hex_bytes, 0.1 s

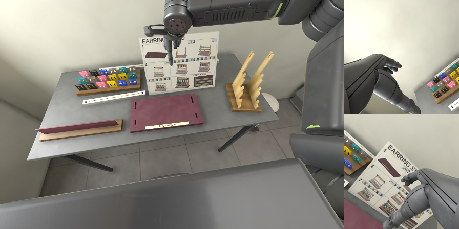R -10 300 448, 0 100 0, -14 0 99, 81, tips 13 -10 103, 20 88 104, 5 89 105, -8 33 56, -18 32 51. L -447 144 247, -6 91 42, 13 42 -90, 81, tips 13 10 103, 18 -89 104, 3 -90 105, -11 -90 102, -24 -88 86. Base. Camera 1349, 0 86 51, 100 0 0

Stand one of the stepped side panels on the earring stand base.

7998138227F17EE77535C80082F8038007D07FE8007D0800800800800800800800800800800800800800000800800800800800800800800800800800800800800800800800800
